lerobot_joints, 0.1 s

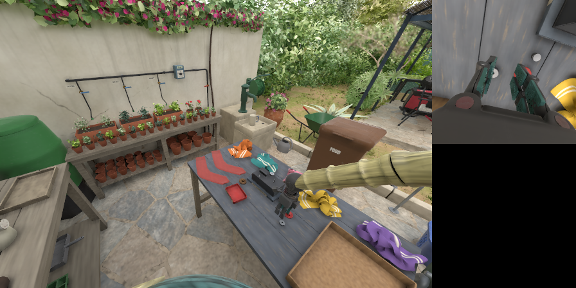R joints 112 5 37 99 114 40 0, 694 46 69, 0 0 -100, 95 -31 0, 40. Torso joints 743. Base. Camera 120 54 810, 65 51 -56, 62 -78 0
{"j1.pos": 112.1, "j2.pos": 5.2, "j3.pos": 37.2, "j4.pos": 99.0, "j5.pos": 113.7, "j6.pos": 39.9, "j7.pos": 0.0, "grip.pos": 35, "t1.pos": 743.1, "forward.pos": 0.0, "left.pos": 0.0, "turn_left.pos": 0.0}

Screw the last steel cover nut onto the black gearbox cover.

{"j1.pos": 112.3, "j2.pos": 5.2, "j3.pos": 35.1, "j4.pos": 102.3, "j5.pos": 111.1, "j6.pos": 37.3, "j7.pos": 2.4, "grip.pos": 35, "t1.pos": 743.6, "forward.pos": 0.0, "left.pos": 0.0, "turn_left.pos": 0.0}
